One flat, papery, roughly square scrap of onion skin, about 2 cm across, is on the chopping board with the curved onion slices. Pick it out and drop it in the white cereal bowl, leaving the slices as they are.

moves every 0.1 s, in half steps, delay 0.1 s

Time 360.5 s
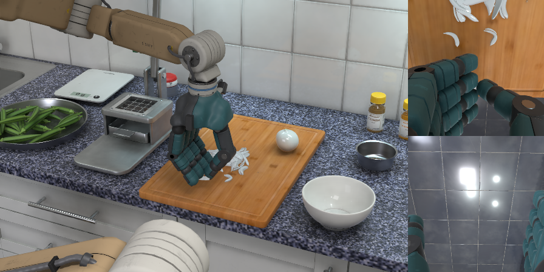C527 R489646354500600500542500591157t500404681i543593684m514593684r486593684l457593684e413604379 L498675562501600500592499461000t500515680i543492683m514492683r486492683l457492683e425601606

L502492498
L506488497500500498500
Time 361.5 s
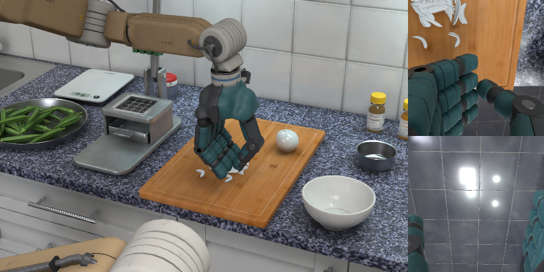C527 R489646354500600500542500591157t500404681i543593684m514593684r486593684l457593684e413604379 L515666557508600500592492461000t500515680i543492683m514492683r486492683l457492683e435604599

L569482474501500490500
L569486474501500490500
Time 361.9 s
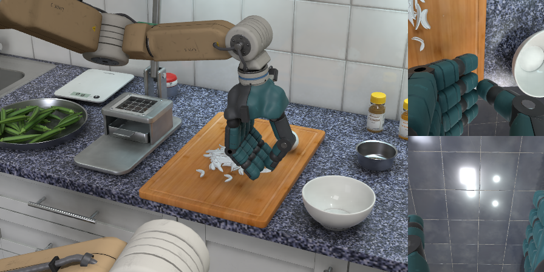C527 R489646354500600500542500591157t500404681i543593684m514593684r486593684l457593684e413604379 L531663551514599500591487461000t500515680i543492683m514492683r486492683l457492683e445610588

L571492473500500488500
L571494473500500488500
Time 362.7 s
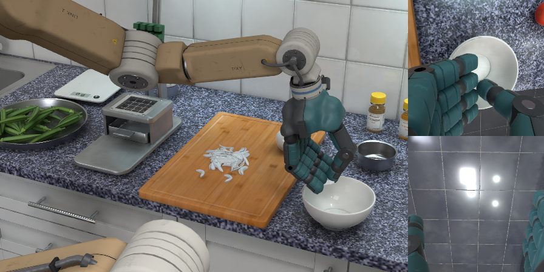C527 R489646354500600500542500591157t500404681i543593684m514593684r486593684l457593684e412605379 L561665540527596500588475460000t500515680i543492683m514492683r486492683l457492683e461613564

L517520493501500494500
L508516497
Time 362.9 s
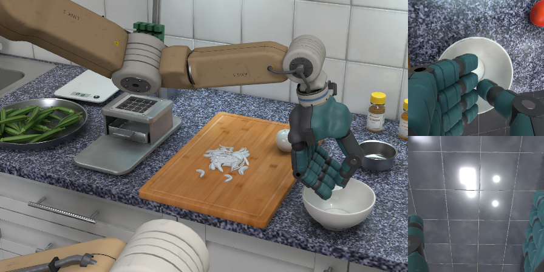C527 R489646354500600500542500591157t500404681i543593684m514593684r486593684l457593684e412605379 L564668539529596501588474460000t500515680i543492683m514492683r486492683l457492683e463613560

L500514500499500494500
L498508500
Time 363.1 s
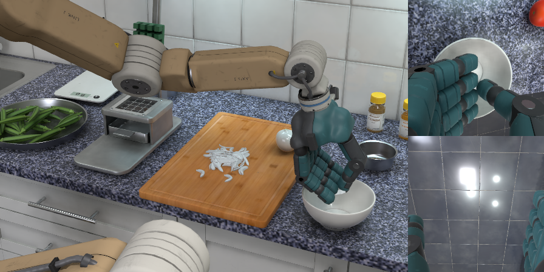C527 R489646354500600500542500591157t500404681i543593684m514593684r486593684l457593684e412605379 L565670539530595501588473460000t500515680i543492683m514492683r486492683l457492683e463614559

hold
hold
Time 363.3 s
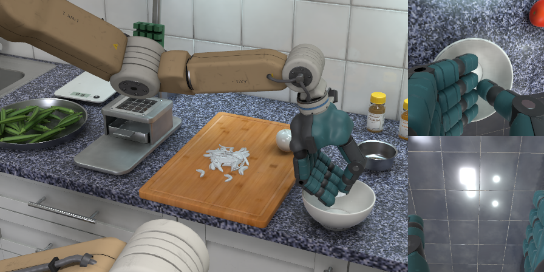C527 R489646354500600500542500591157t500404681i543593684m514593684r486593684l457593684e412605379 L565671539531595501587472460000t500515680i543492683m514492683r486492683l457492683e463614559

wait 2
Lt500502499i500496500m500495500r500496500l500495500
Lt500506500i500490500m500490500r500492500l500490500
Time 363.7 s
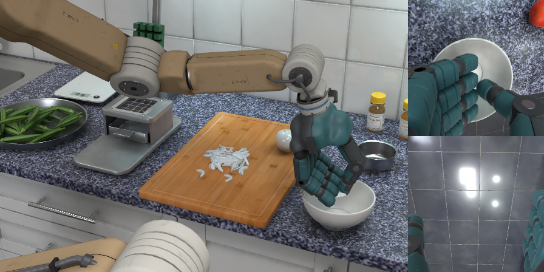C527 R489646354500600500542500591157t500404681i543593684m514593684r486593684l457593684e412604379 L565671539531595501587472460000t500515680i543492683m514492683r486492683l457492683e463615559

Lt500508500i500489500m500489500r500489500l500489500
hold
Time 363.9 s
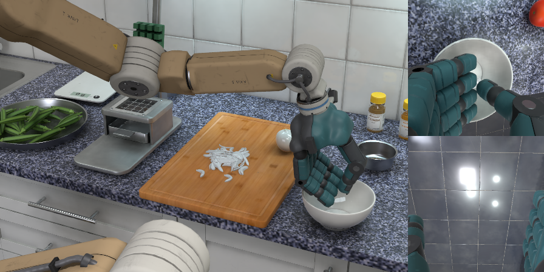C527 R489646354500600500542500591157t500404681i543593684m514593684r486593684l457593684e412604379 L565671539531595501587472460001t500516680i543489683m514489683r486489683l457489683e463615559

hold
hold
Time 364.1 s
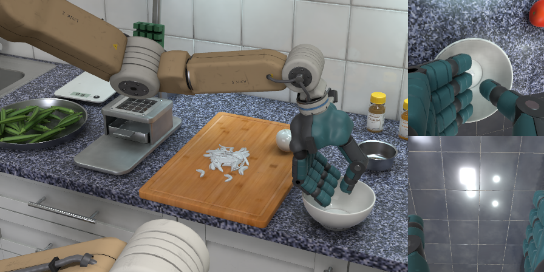C527 R489646354500600500542500591157t500404681i543593684m514593684r486593684l457593684e412604379 L565671539531595501587472460012t500520680i543482683m514482683r486482683l457482683e463615559

hold
L496488499t500504500i500496500m500496500r500496500l500496500
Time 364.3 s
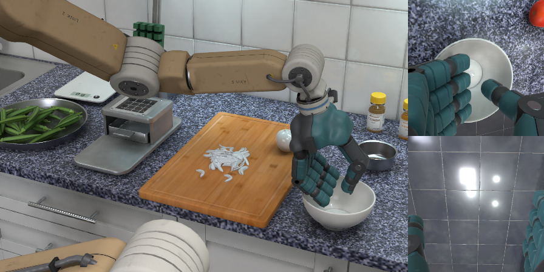C527 R489646354500600500542500591157t500404681i543593684m514593684r486593684l457593684e412604379 L565671539531595501587472460015t500522680i543481683m514481683r486481683l457481683e463615559

L496476499
L492456499t500506500i500494500m500494500r500494500l500494500
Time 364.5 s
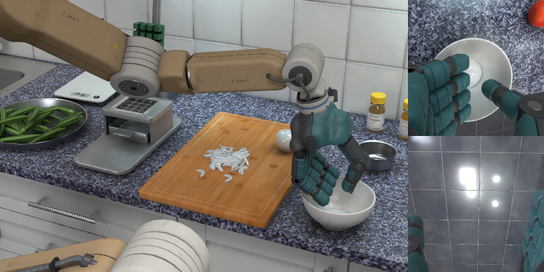C527 R489646354500600500542500591157t500404681i543593684m514593684r486593684l457593684e412604379 L565670539531595501587472460018t500523680i543479683m514479683r486479683l457479683e463614559

L486430498t500510500i500491500m500491500r500491500l500491500
L474412500500498500500t500509500i500492500m500492500r500492500l500492500
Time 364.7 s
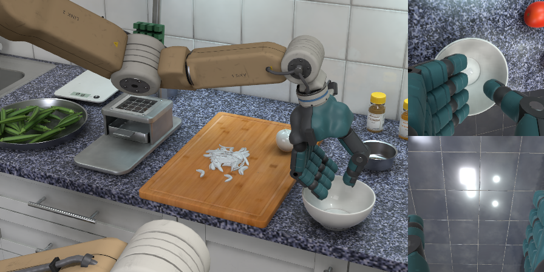C527 R489646354500600500542500591157t500404681i543593684m514593684r486593684l457593684e412605379 L565665539532595501587471460024t500526680i543476683m514476683r486476683l457476683e463614560

L462404500t500507500
L445410498
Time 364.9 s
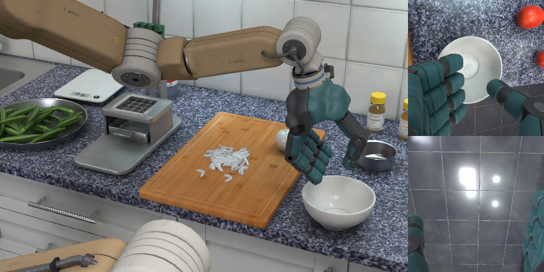C527 R489646354500600500542500591157t500404681i543593684m514593684r486593684l457593684e412604379 L562655539532595501587471460035t500531680i543470683m514470683r486470683l457470683e463612564

L431420496
L427434497
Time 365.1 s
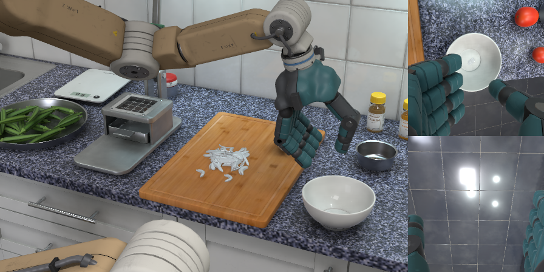C527 R489646354500600500542500591157t500404681i543593684m514593684r486593684l457593684e412604379 L555646538532595501587471460038t500533680i543469683m514469683r486469683l457469683e461609569

L429448496
L441464499
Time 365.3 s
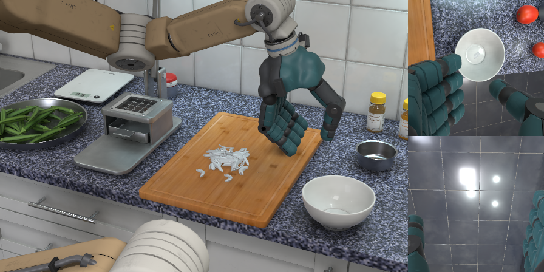C527 R489646354500600500542500591157t500404681i543593684m514593684r486593684l457593684e412604379 L548640538533595502587471460039t500534680i543469683m514469683r486469683l457469683e459607575

L457478498
L476488500
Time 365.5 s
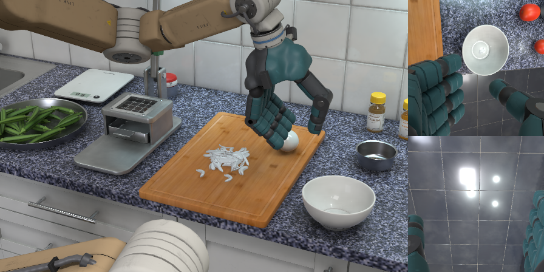C527 R489646354500600500542500591157t500404681i543593684m514593684r486593684l457593684e412604379 L542637538532595501587471460039t500534680i543469683m514469683r486469683l457469683e456605580

L488494500
hold
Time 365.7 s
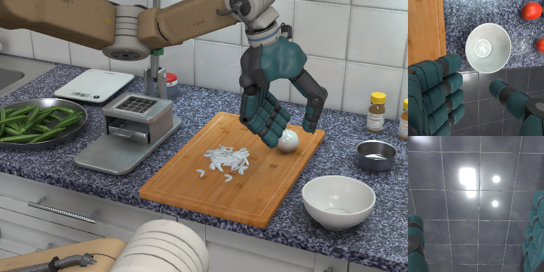C527 R489646354500600500542500591157t500404681i543593684m514593684r486593684l457593684e413604379 L540636538532595501587471460039t500534680i543469683m514469683r486469683l457469683e456605582

hold
hold
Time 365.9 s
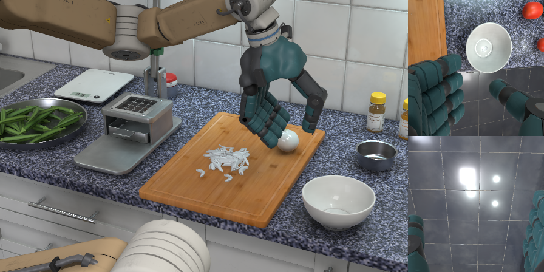C527 R489646354500600500542500591157t500404681i543593684m514593684r486593684l457593684e413604379 L540636538531595501587472460039t500534680i543469683m514469683r486469683l457469683e456604582

hold
hold
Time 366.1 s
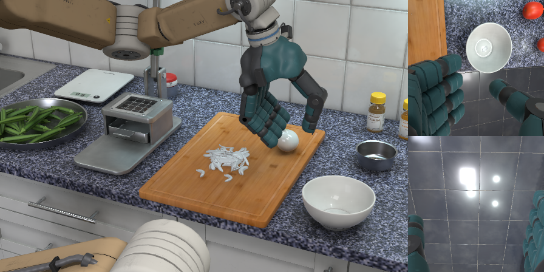C527 R489646354500600500542500591157t500404681i543593684m514593684r486593684l457593684e412604379 L540636538531595501587472460039t500534680i543469683m514469683r486469683l457469683e456604582

hold
hold
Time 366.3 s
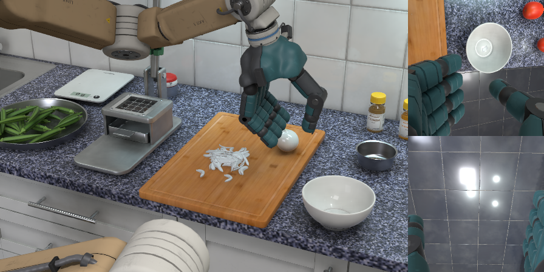C527 R489646354500600500542500591157t500404681i543593684m514593684r486593684l457593684e412604379 L540636538531595501587472460039t500534680i543469683m514469683r486469683l457469683e456604582

hold
hold
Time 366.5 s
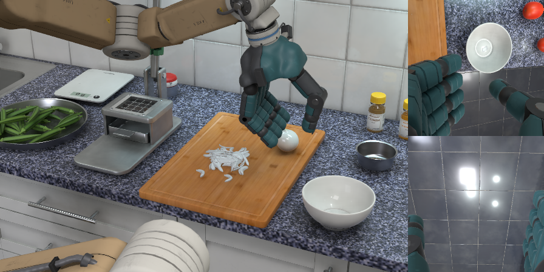C527 R489646354500600500542500591157t500404681i543593684m514593684r486593684l457593684e412604379 L540636538531595501587472460039t500534680i543469683m514469683r486469683l457469683e456604582

done
